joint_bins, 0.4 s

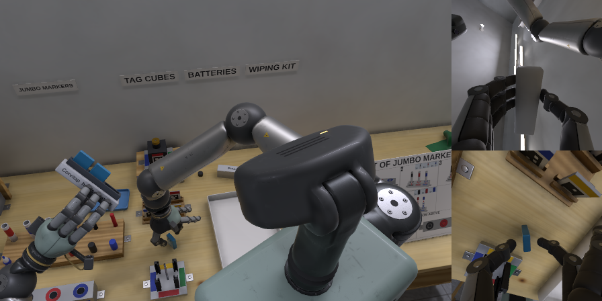R joints 98 -6 -127 77 -60 14 -106, 534 12 57, 1 -10 -100, 17 -98 10, 35, tips 0 -27 145, 23 102 129, 0 26 147, -23 101 131. L joints 41 78 -65 118 42 54 49, 450 188 483, 5 -86 51, 78 -28 -55, 33, tips 0 27 145, 23 -24 146, 0 -24 146, -23 -24 146. Torso joints 775. Base. Camera -73 247 1071, 57 -42 -71, -59 -81 1

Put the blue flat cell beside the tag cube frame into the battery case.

125 127 126 126 130 127 127 38 128 133 128 128 128 128 128 124 128 128 128 128 128 128 128 128 128 128 128 37 128 128 128 128 128 128 128 128 128 128 128 128 128 128 128 128
